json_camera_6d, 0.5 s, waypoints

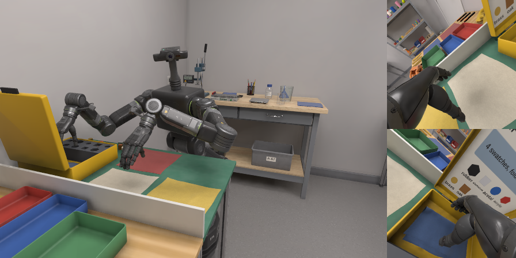R -564 81 1088, 0 96 27, -27 26 -93, 86, tips 15 -4 124, 21 98 126, 4 97 126, -12 98 122, -27 96 106. L -240 122 969, -9 95 31, 47 -23 85, 96, tips 15 12 123, 22 -106 124, 4 -106 126, -13 -107 122, -28 -104 102. Base. Camera 1307, 2 -96 -29
{"right": {"position": [-0.564, 0.081, 1.088], "rotation": [0.964, 0.071, -0.256, -0.266, 0.258, -0.929], "gripper": 0.086, "thumb": [0.015, -0.004, 0.124], "index": [0.021, 0.098, 0.126], "middle": [0.004, 0.097, 0.126], "ring": [-0.012, 0.098, 0.122], "little": [-0.027, 0.096, 0.106]}, "left": {"position": [-0.240, 0.122, 0.969], "rotation": [-0.877, -0.221, 0.426, 0.472, -0.231, 0.851], "gripper": 0.096, "thumb": [0.015, 0.012, 0.123], "index": [0.022, -0.106, 0.124], "middle": [0.004, -0.106, 0.126], "ring": [-0.013, -0.107, 0.122], "little": [-0.028, -0.104, 0.102]}, "base": [0.000, 0.000, 0.000]}

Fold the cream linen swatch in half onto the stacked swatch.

{"right": {"position": [-0.466, 0.096, 1.053], "rotation": [0.978, 0.025, -0.207, -0.206, 0.263, -0.943], "gripper": 0.096, "thumb": [0.015, -0.009, 0.124], "index": [0.021, 0.103, 0.126], "middle": [0.004, 0.103, 0.126], "ring": [-0.013, 0.104, 0.122], "little": [-0.028, 0.103, 0.103]}, "left": {"position": [-0.239, 0.138, 0.968], "rotation": [-0.877, -0.221, 0.426, 0.472, -0.231, 0.851], "gripper": 0.096, "thumb": [0.015, 0.011, 0.124], "index": [0.022, -0.106, 0.124], "middle": [0.004, -0.105, 0.125], "ring": [-0.013, -0.107, 0.122], "little": [-0.028, -0.103, 0.103]}, "base": [0.000, 0.000, 0.000]}
